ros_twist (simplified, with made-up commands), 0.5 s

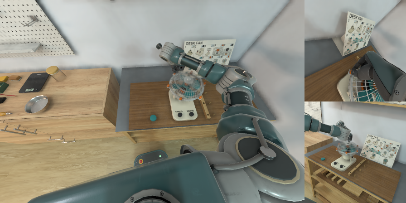R 603 -298 209, 0 -1 -100, 34 -94 1, 0, tips 14 43 125, 16 53 126, 6 43 69, -10 40 62, -21 40 55. Base. Head -14 60. Camera 116 -19 725, 48 -11 -87, -23 -97 0

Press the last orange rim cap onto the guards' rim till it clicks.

twist: {linear: {x: 0.002, y: -0.002, z: 0.017}, angular: {x: 0.00, y: 0.00, z: 0.00}}
gripper: {position: 0.008}
thumb: {thumb_x: 0.000, thumb_y: -0.042, thumb_z: 0.005}
index: {index_x: -0.004, index_y: 0.036, index_z: 0.005}
middle: {middle_x: 0.000, middle_y: 0.000, middle_z: 0.011}
ring: {ring_x: 0.000, ring_y: 0.000, ring_z: 0.007}
little: {little_x: -0.001, little_y: 0.000, little_z: 0.005}
cmd_vel: {linear: {x: 0.000, y: 0.000}, angular: {z: 0.000}}
head: {pan: 0.00, tilt: 0.00}
